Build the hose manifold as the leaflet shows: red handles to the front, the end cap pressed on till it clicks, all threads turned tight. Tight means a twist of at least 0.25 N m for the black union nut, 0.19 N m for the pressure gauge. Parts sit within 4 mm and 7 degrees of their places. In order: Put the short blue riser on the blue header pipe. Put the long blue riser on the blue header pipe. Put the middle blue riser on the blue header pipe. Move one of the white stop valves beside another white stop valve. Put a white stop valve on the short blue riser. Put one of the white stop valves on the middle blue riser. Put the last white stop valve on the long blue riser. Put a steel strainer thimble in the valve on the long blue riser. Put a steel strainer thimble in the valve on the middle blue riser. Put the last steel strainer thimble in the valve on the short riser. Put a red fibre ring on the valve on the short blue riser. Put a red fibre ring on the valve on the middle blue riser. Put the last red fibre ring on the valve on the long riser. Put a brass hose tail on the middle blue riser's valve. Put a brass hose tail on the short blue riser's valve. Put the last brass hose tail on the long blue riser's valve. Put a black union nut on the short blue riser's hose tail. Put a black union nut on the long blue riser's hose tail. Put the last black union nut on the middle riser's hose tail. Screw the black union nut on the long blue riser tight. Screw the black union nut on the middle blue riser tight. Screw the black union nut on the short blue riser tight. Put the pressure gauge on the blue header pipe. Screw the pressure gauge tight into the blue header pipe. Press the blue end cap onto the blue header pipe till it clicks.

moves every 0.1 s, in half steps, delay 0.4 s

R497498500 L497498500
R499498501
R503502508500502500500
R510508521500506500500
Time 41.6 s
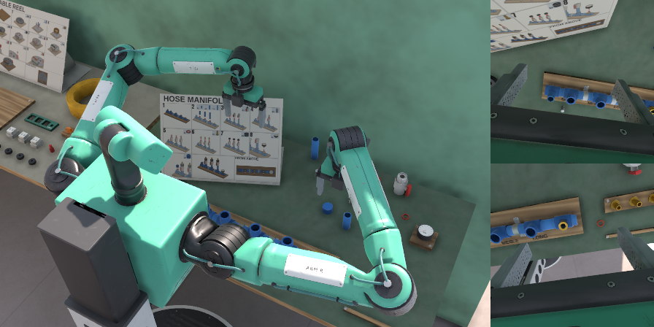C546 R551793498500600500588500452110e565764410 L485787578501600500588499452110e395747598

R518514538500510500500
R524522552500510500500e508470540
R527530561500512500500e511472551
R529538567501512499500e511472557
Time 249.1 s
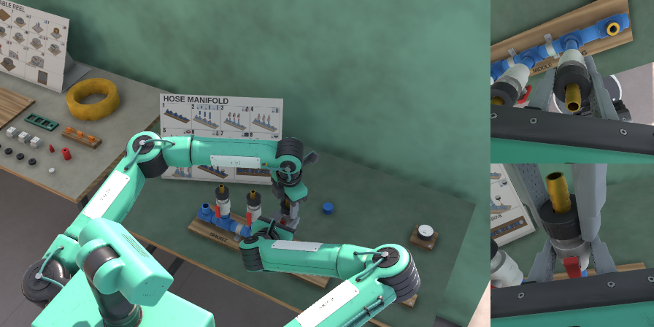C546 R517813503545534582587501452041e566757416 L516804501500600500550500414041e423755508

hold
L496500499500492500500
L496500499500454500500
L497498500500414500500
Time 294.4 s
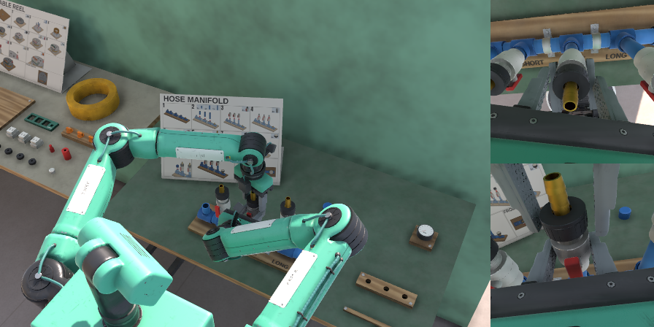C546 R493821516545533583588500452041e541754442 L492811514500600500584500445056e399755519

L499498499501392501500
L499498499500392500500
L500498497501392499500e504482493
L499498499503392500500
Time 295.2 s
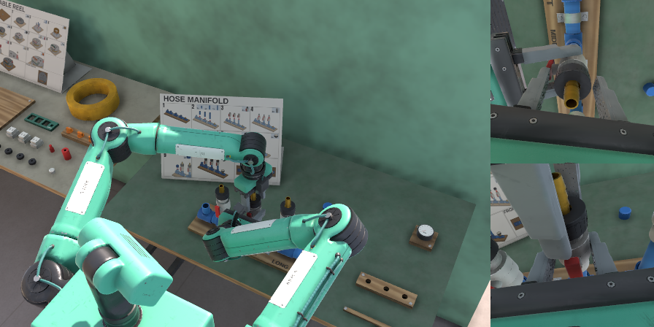C546 R493821516545534583588500452041e541754442 L492811514500600500550500586056e399746516

L499498499503392500500e509476486
L499498499503392500500
L500496497500394500500
L500498497500392500500
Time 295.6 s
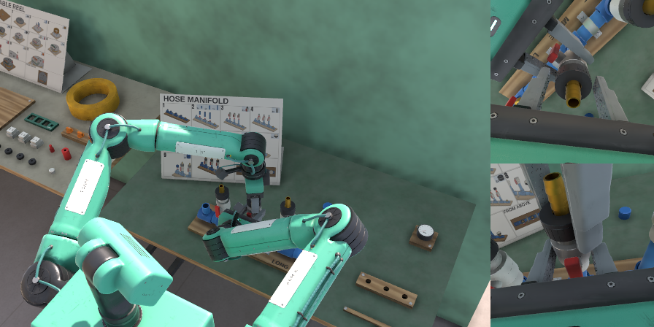C546 R493821516545533583588500452041e541754442 L491811514500600500472500596056e400742514

L499498499503392500500e513470482
L499498499503394500500
L499496499501392501500
L499498499500390500500
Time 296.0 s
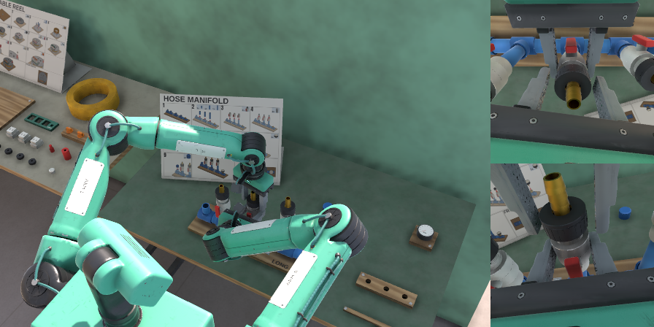C546 R493821516545533583588500452041e541754442 L492811514500600499411500545056e401736510

L500498500501392499500e517472475
L499498499501394501500
L500498497501400501500
L500498497500438500500
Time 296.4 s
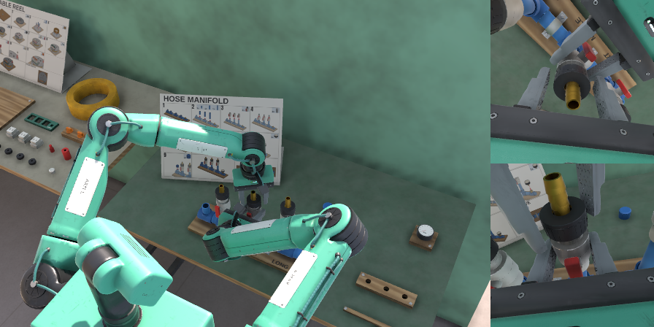C546 R493821516545533583588500452041e541754442 L491811514500600499406500466056e403729506

L499498499500478500500
hold
L499498499500500500481
hold
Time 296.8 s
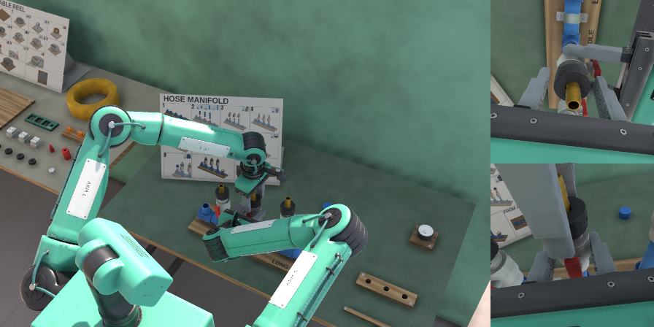C546 R493821516545533583588500452041e541754442 L492811514500600500454500411056e406723501

hold
hold
L499498499500508500500
L499498499500546500493
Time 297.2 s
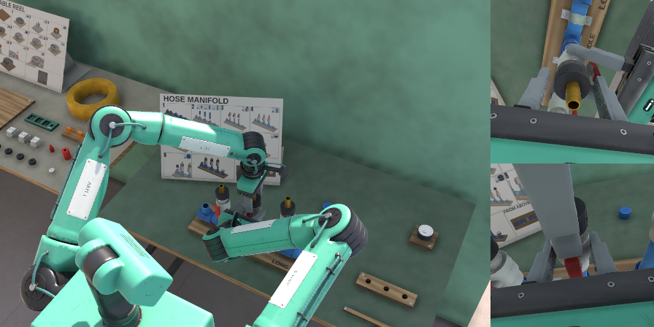C546 R493821516545533583588500452041e541754442 L492811514500600499458499409042e406723500

L500498497500586500504
L500498497499604499500
L500498497499608499500
L500498497497608500500
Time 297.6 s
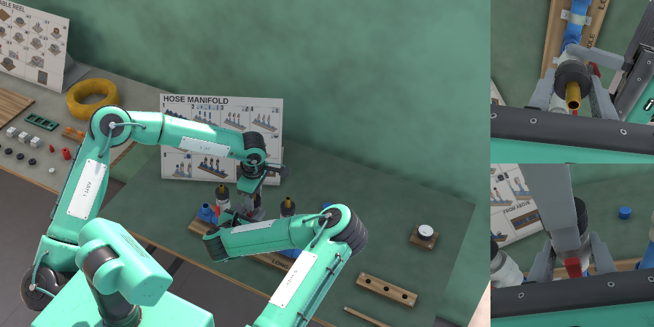C546 R493821516545534583588500452041e541754442 L492811514500600499452499412041e405724502

L500498497497608500500e494534523
L500498497497608500500
L500498497499608501500
L500498497499608501500
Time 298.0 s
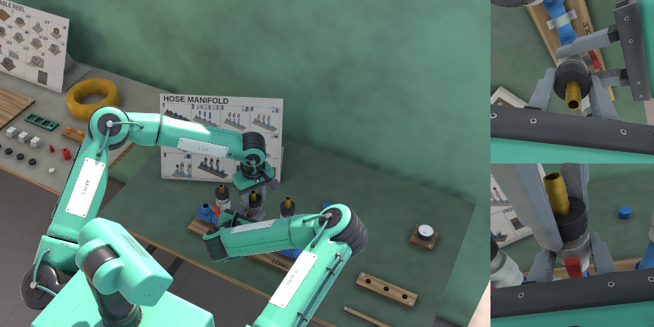C546 R493821516545534582587500452041e541754442 L492811514500600500404500471041e402731507

L500498497497608500500
L500498497499608499500e499526513
L500498497499608499500
L500498497497608500500
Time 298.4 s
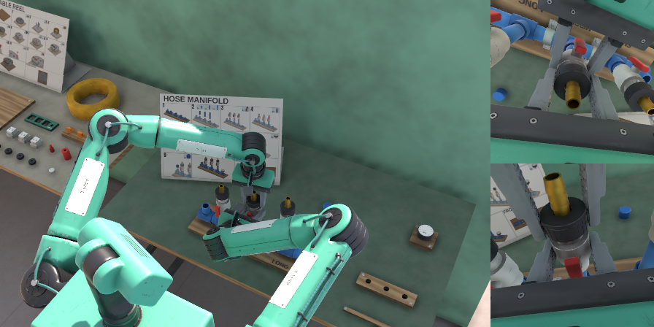C546 R493821516545534582587501451041e541754441 L492811514499600500413499549041e401738512

L500498497497608500500
L500498497497606500500
L500498497497608500500e500524508
L500498497497608500500
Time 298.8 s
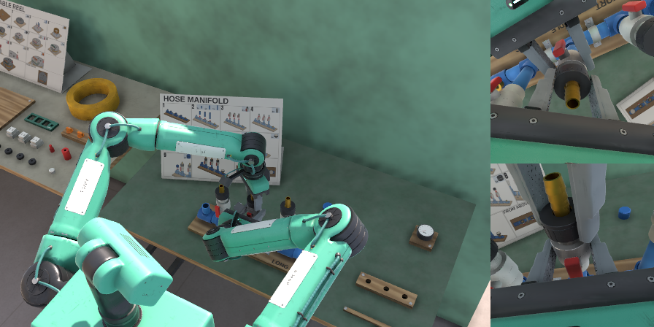C546 R493821516546534582587500451041e541754442 L491811515500600501477499597041e400743514

L501498496497608500500
L501498496497608500500
L499498496497608503500
L499498496499608501500e504518504
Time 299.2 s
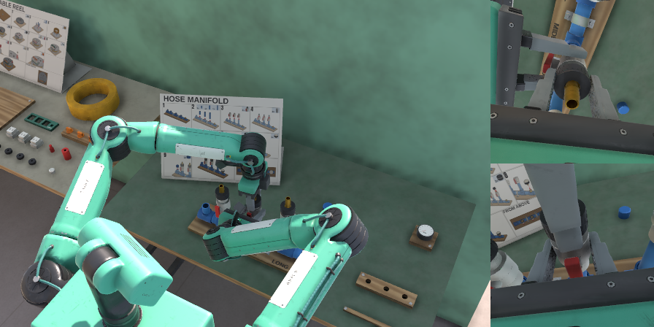C546 R493821516545534582587500452041e541754441 L491811515500600501554499584041e399748516

L499498496499610501500
L500498497497608503500
L500498497497606503500
L500498497499606501500
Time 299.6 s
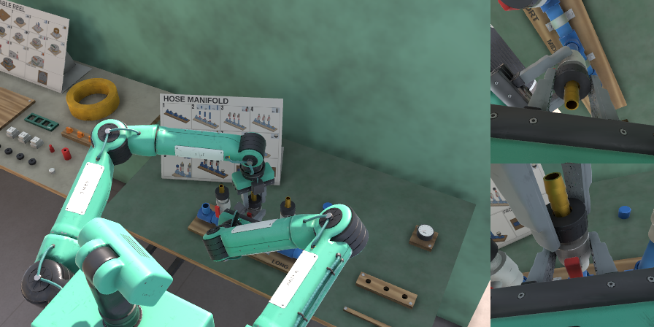C546 R493821516545534582587501451041e541754441 L492811515501600501598499518041e398752518

L499498496499602501500e507512501
L500498497500564500500
hold
hold
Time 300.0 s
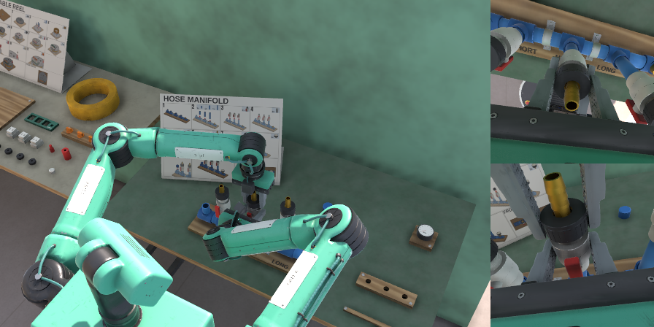C546 R493821516545534582587501451041e541754441 L492811515501600500581499441041e398757519

hold
L500498497500500500515
hold
hold
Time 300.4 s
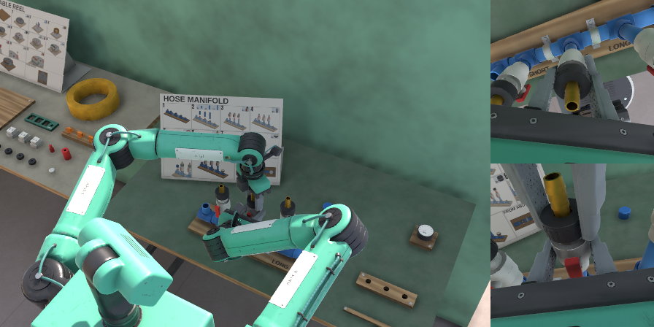C546 R493821516546533583587501451041e541754442 L491812515501600500553499415041e398757519

hold
L499498499501476501500
L499498499501432501500
L500498497500402500500
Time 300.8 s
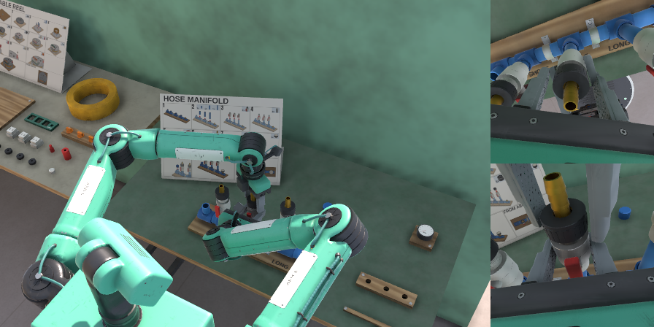C546 R493821516545533583588500452041e541754442 L492811514501600500553499415056e399757519

L500498497501392499500
L499498499501392499500e501484496
L499498499500392500500
L499498499500392500500
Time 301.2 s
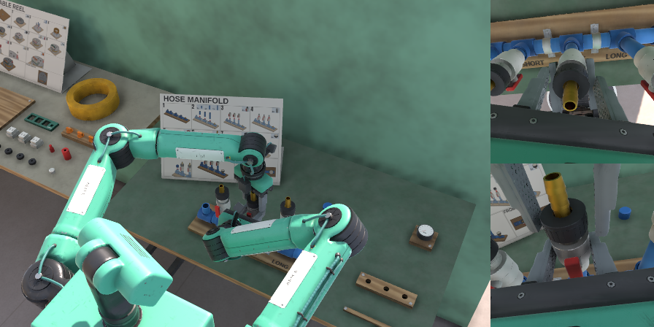C546 R493821516545533583588500452041e541754442 L492811514500600500583500445056e399756519

L499498499503392500500e504480493
L499498499503392500500
L500498497500392500500
L500498497500392500500e506482492
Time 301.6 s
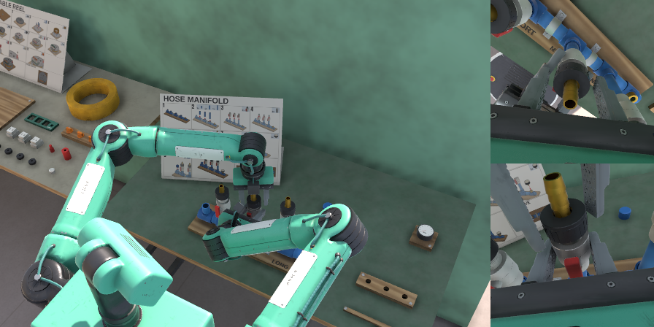C546 R493821516545533583588500452041e541754442 L492811514500600500597500523056e399752518

L499498499503392500500
L499496499503392500500
L499498499501394499500
L499498499501392499500e509476489
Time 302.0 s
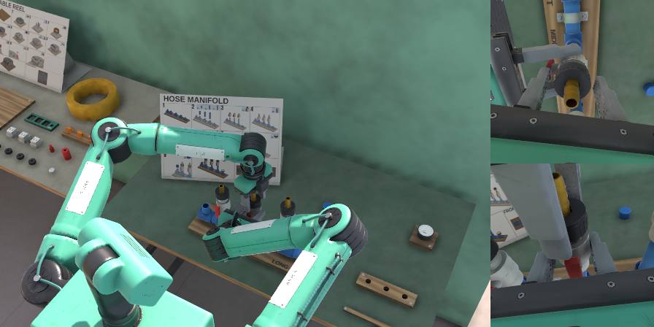C546 R493821516545533583588500452041e541754442 L492812514500600500550500586056e399748516

L500498497500390500500
L500496497500390500500
L499498499501392501500
L499498499503394500500e510474484
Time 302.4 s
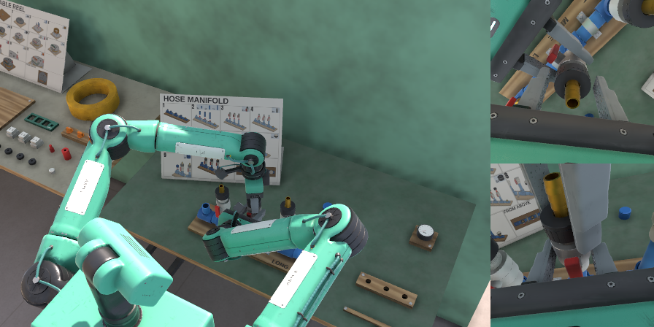C546 R493821516545534583588500452041e541754442 L491811515500600500472500596056e400742514

L500498497503392500500
L500498497501392501500
L499498499500392500500
L500498500501394499500e513470479
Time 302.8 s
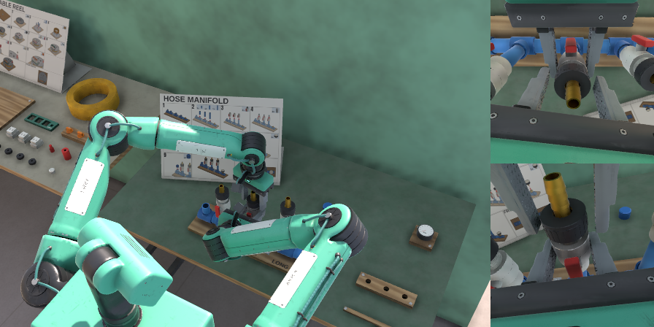C546 R493821516545533583588500452041e541754442 L491811514500600500411500545056e401737511

L499498499503394500500
L500496497501394501500
L499498499500392500500
L499498499500414500500
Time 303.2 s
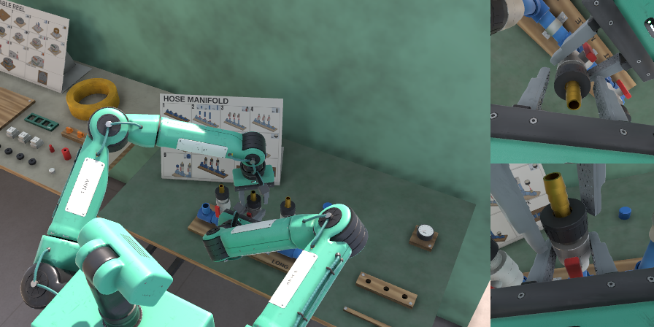C546 R493821516545534583588500452041e541754442 L492811514500600499406500466056e403730507

L499498499501462501500
hold
L499498499500500500500
L499498499500500500481
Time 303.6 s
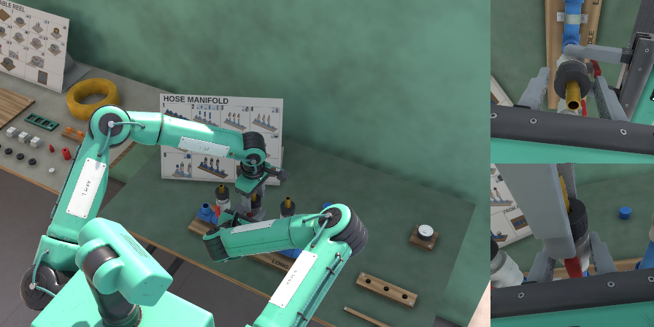C546 R493821516545533583588500452041e541754442 L492811514500600499454499411056e405724502

hold
hold
hold
L500498497500524500500
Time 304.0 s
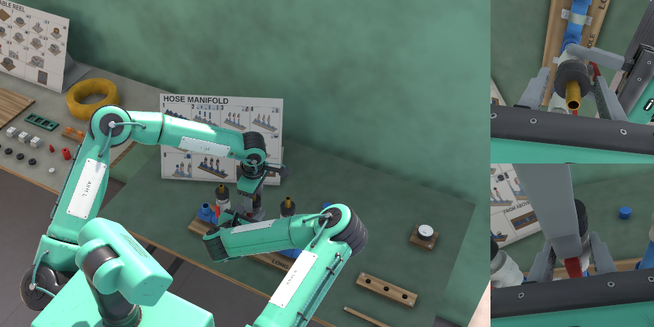C546 R493821516545533583588500452041e541754442 L491811514500600499458499409046e406723501

L500498497499568499494
L500498497499598499500
L500498497499606499500
L500498497497608500500
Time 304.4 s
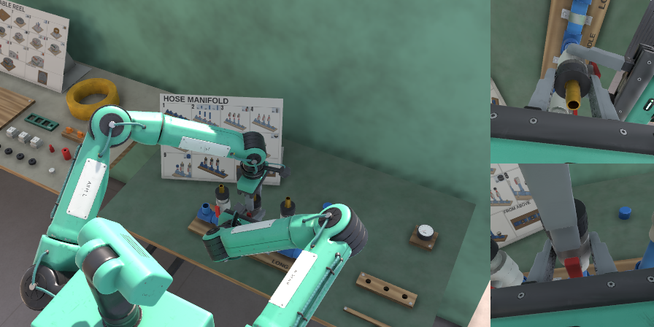C546 R493821516545533583588500452041e541754442 L492811514500600500451500413041e406724502

L500498497497608500500e494534523
L500498497497608500500
L499498496497608500500
L499498496497608500500
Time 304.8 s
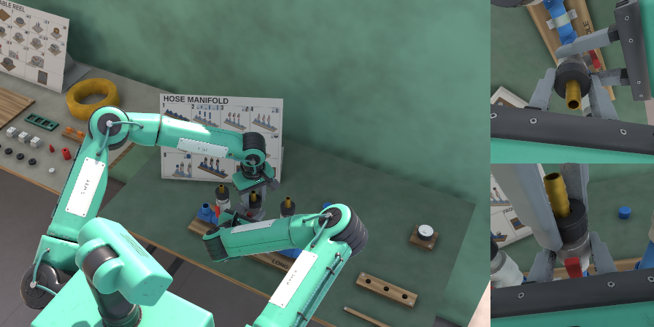C546 R493821516545534582587501451041e541754442 L492811515500600500404500471041e403731507

L500498497497610500500
L500498497499608501500e500528511
L500498497497608500500
L500498497497608500500
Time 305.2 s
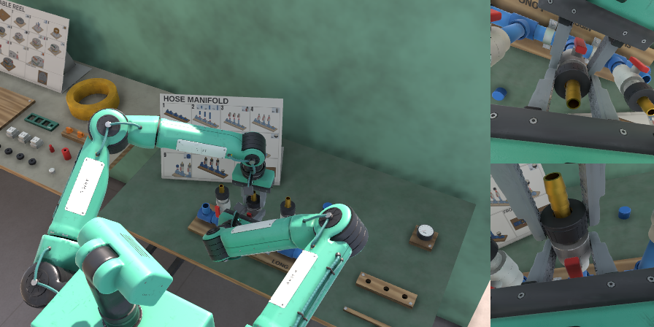C546 R493821516545534582587500452041e541754442 L492811514500600500413500550041e401737512

L500498497497608500500
L500498497497608500500e499524510
L500498497497608500500
L500498497497608500500
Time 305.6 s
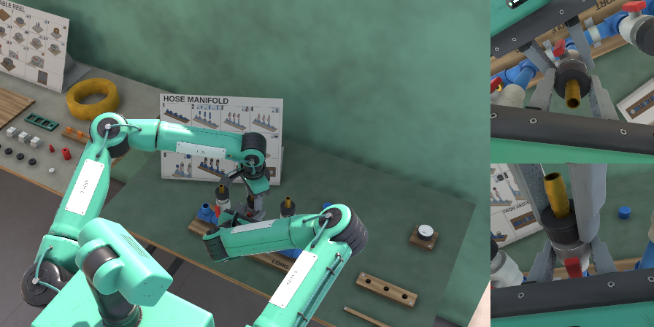C546 R493821516546534582587500452041e541754442 L492811515499600501476499597041e400743514

L499498496497606500500
L499498496496608501500
L500498497497608503500e507520504
L500498497497608503500
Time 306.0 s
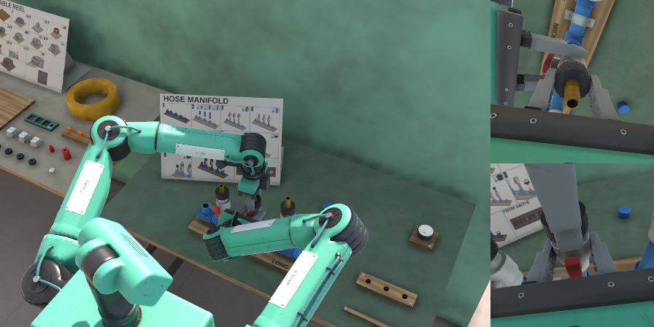C546 R493821516545534582587500452041e541754442 L492811515500600501554499584041e399748516

L500498497499606501500
L500498497499608501500
L500498497499608501500
L499498496499608501500e506516503
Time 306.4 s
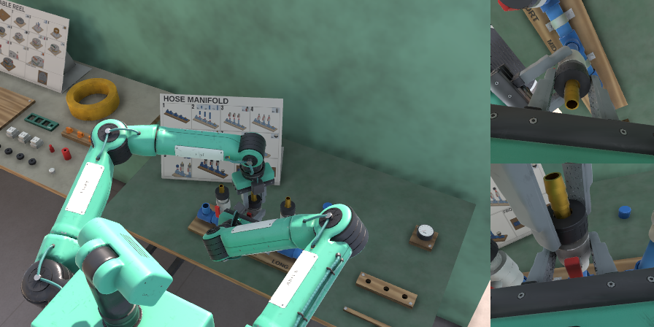C546 R493821516545534582587501451041e541754441 L492811515501600501598499518041e399752518

L499498496499610501500
L500498497500594500490
L501498499500562500500
L500498497500538500500
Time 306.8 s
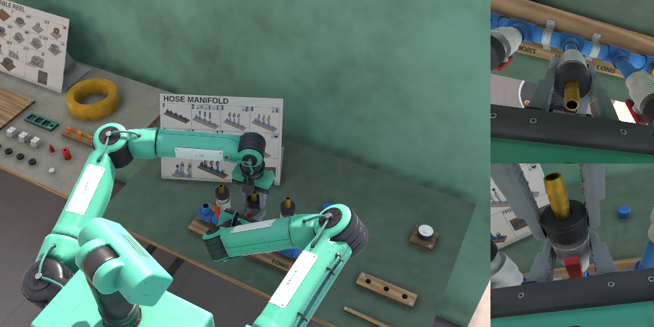C546 R493821516546534582587501450041e541754442 L491811514501600500582499442042e398757519

L500498497500522500500
hold
L500500497500506500500
hold
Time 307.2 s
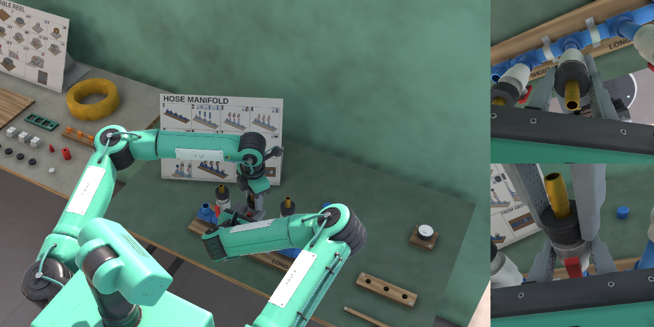C546 R493821516547533582587500450041e541754442 L491811515500600500545499411042e399759520

hold
R499500499497496500527 L500498497500502500521
hold
hold
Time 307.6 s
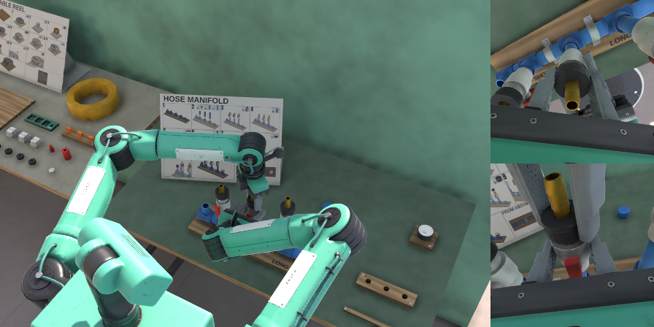C546 R493821516547533582587500450041e541754442 L491811515500600500542499409041e399759520

hold
hold
hold
R493492484 L499492499500478500504
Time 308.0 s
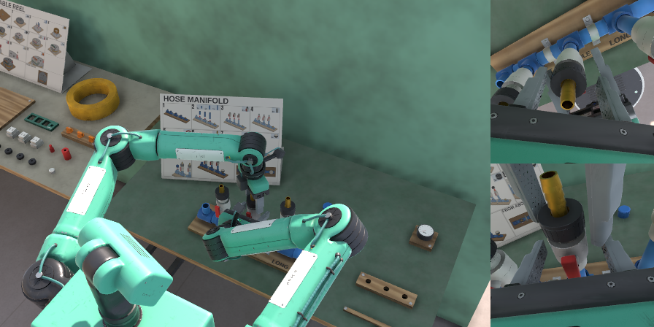C546 R493821516546534582587500452068e541754442 L492811514500600499541499409062e399759520

R479482462 L500480497503436500500e503480494
R465474442 L500470497503406500500e503470492
R452468426 L500466497500398500500e503472492
R438480449e445470527 L497468500500396500500e501472490
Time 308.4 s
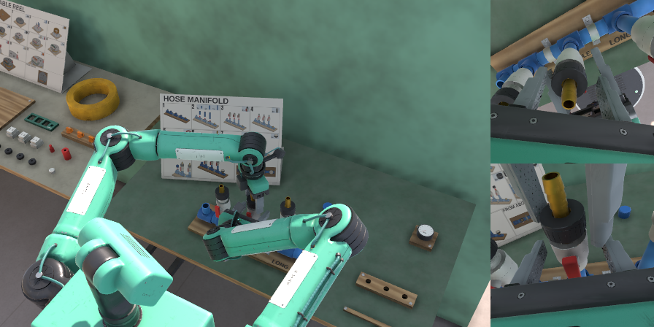C546 R492821515545535582588500452068e541754441 L492811515500600499547499412066e399758519

R424504503e416486546 L497470500501398499500e503472492
R415522539501502499500e401498553 L497470500501396499500e503472492
R421528548e401500548 L497470503500396500500e503470489
R433520541e422508535 L493470501500398500500
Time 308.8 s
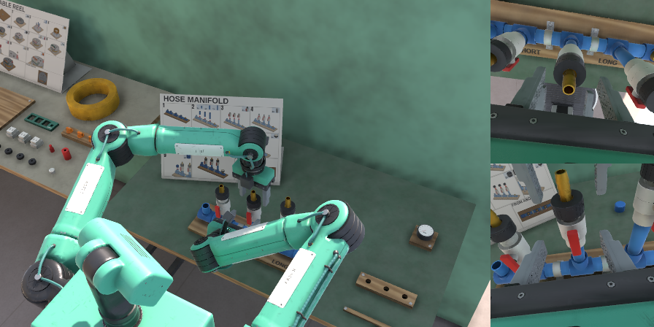C546 R482816503545534583588500452068e535749444 L492804514500600500594500466066e399751518

R446516531 L489472503501396501500
R463512520 L482478507503396500500
L477488511503398500500
L475494511501398499500e479478496
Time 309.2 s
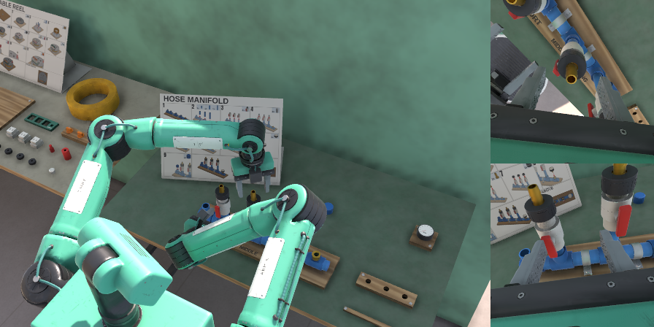C546 R466821512546534582587500451068e515749454 L491798515500600500591500542066e398744515

R500498497 L475498511500396500500e480476494
L475498511500396500500
L475498511501396501500
L473498513501396501500
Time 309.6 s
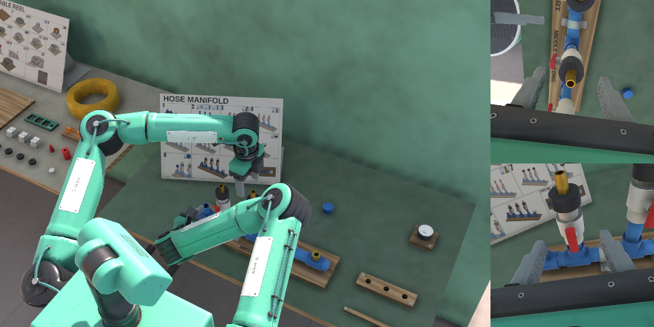C546 R461823515546534582587500451068e511751456 L486796517500600500535500594066e394739514

L473496513503398500500e482476490
L472498511503398500500e482472487
L473498510503396500500e484474487
L475498511500396500500e486478489
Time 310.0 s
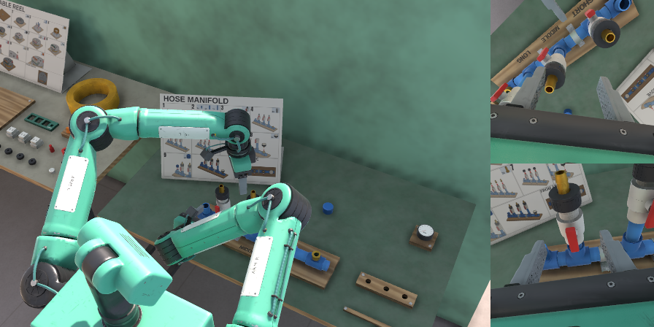C546 R461823515546534582587500452068e511751456 L481796521500600500458500591066e389734513

L474498514500398500500e487478487
L473500513501398501500
L475502511501396501500
L477508508501396501500
